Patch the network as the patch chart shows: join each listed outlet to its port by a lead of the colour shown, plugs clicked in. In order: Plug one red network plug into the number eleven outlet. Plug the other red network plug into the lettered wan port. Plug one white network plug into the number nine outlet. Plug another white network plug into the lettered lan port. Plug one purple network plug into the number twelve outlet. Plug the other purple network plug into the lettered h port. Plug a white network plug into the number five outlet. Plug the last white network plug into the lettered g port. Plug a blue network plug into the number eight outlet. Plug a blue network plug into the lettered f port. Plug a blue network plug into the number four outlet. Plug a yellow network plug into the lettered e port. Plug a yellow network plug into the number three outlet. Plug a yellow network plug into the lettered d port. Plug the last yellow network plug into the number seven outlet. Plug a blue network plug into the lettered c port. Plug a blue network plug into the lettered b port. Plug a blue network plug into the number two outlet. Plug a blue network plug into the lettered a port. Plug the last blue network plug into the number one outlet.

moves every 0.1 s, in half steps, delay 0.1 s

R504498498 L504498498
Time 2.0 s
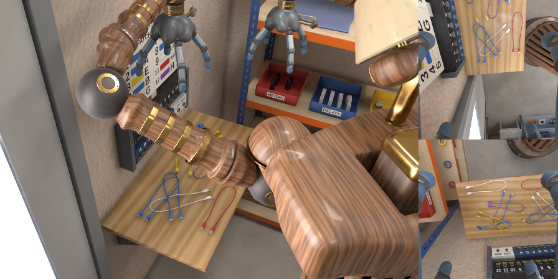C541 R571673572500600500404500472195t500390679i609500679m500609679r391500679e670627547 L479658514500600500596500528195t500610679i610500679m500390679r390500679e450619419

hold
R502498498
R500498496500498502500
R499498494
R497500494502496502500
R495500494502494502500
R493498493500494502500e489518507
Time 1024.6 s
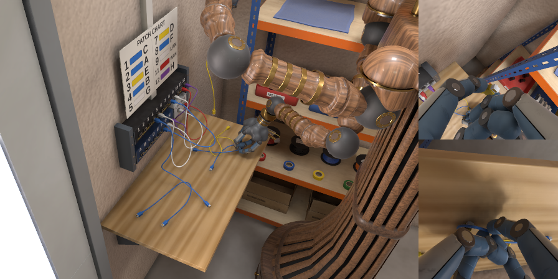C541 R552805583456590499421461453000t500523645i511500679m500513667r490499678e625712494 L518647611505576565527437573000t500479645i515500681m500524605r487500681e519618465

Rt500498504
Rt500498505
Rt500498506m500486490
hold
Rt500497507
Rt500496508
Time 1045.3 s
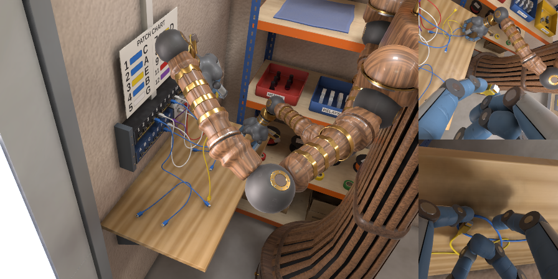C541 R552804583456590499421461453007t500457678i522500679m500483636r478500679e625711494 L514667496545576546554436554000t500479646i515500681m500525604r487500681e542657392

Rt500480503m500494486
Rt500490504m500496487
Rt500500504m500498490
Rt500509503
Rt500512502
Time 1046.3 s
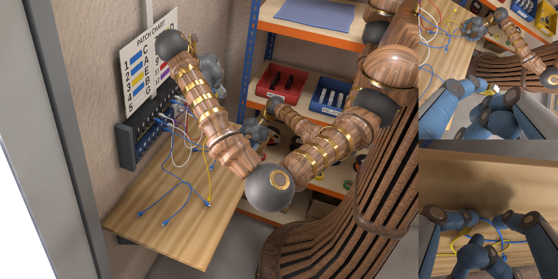C541 R552805583456590499421461453000t500466679i522500679m500475613r478500679e625711494 L514667497545576546554436554000t500479646i515500681m500525604r487500681e542657392

Rt500482500
Rt500481500
Rt500479501
Rt500480503
Rt500488504
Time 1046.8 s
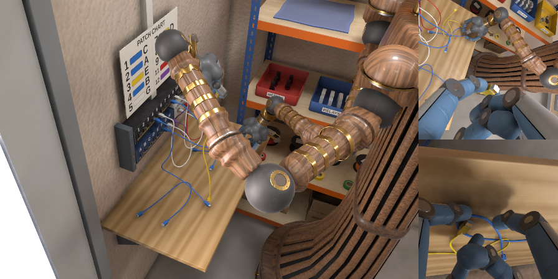C541 R552804583456590499421461453003t500452676i522500679m500475613r478500679e625711494 L514667496545576546554436554000t500479645i515500681m500524605r487500681e542657392

Rt500498504
Rt500507503
Rt500512503
Rt500512502
Rt500506502
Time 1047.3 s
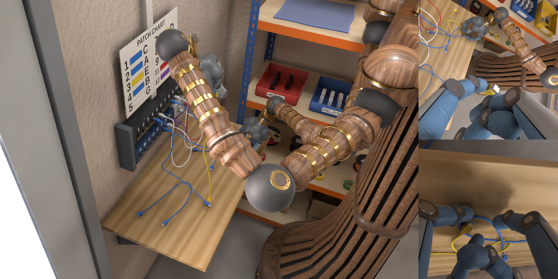C541 R552804583457590499421462453000t500459678i522500679m500475613r478500679e625711494 L514667497545577546554436554000t500479646i515500681m500525604r487500681e542657392

Rt500493503
Rt500480502
Rt500483500
Rt500485499
Rt500484499
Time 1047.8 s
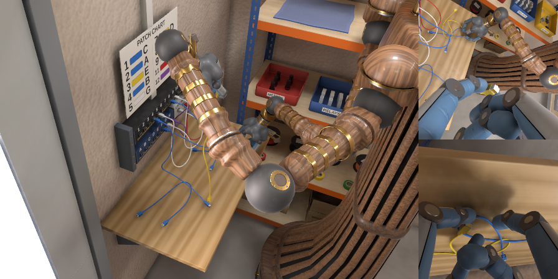C541 R552804583456590499421461453000t500459678i522500679m500475613r478500679e625711494 L514667496545576546554436554000t500479645i515500681m500524605r487500681e542657392

Rt500481501
Rt500481504
Rt500491504
Rt500501504
Rt500509503
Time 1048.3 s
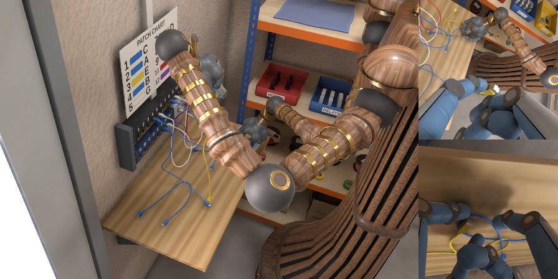C541 R552804583456590499421461453004t500451676i522500679m500475613r478500679e625711494 L514667496545576546554436554000t500479646i515499681m500525604r487500681e542657392

Rt500512502
Rt500512501
Rt500503503
Rt500490504
Rt500477503
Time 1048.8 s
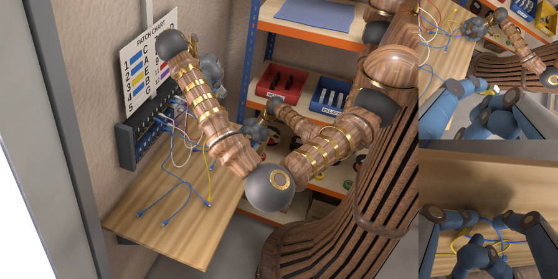C541 R552805583456590499421461453000t500467678i522500679m500475613r478500679e625711494 L514667497545576546554436554000t500479645i515499681m500524605r487500681e542657392

Rt500482501
Rt500485499
Rt500483499
Rt500481500
Rt500481503
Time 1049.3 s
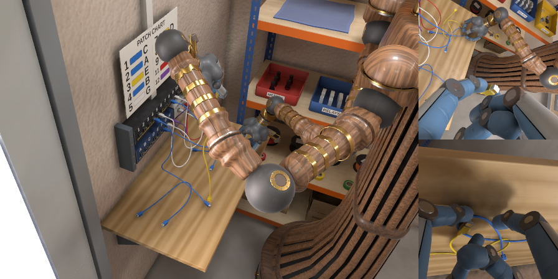C541 R552804583456590499421461453000t500455676i522500679m500475613r478500679e625711494 L514667496545576546554436554000t500479646i515499681m500525604r487500681e542657392

Rt500490504
Rt500502504
R506502503t500511503
R504494502t500512502
R502480500t500513501
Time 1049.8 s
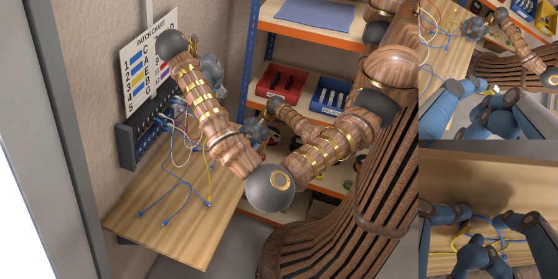C541 R552804583457590499421461453000t500455678i522500679m500475613r478500679e625711494 L514667496545576546554436554000t500479645i515499681m500524605r487500681e542657392

R504464498t500499501
R508452497t500492501
R508440497498498500500t500489500e493474487
R505434492496496500500t500493500e489470487
R501430484496494502500e493468485
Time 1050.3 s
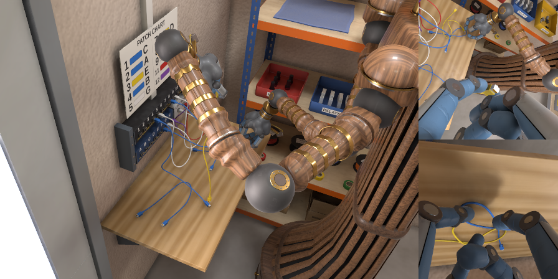C541 R553793582456590498421461453000t500457679i522500679m500475613r478500679e625707491 L514667496545576546554436554000t500479646i515500681m500525604r487500681e542657392

R498428474494492503500e493466485
R493428463490488503500t500499500e491468487
R488430453488484505500e489470491
R483432443484480505500e487470491
R478432438482478506500e484470495
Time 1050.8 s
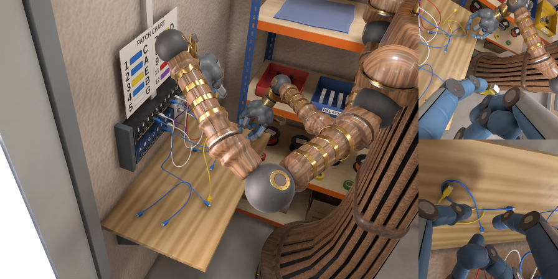C541 R552776575455589489426456449002t500453679i522500679m500475613r478500679e623698487 L514667497545576546554436554000t500479645i515500681m500524605r487500681e542657392

R478432434482476506500e482468496
R478432434483476508500e482468496
R476432434481476508500e478468498
R476432436480478506500e478468498
R476434436482480506500e488482501
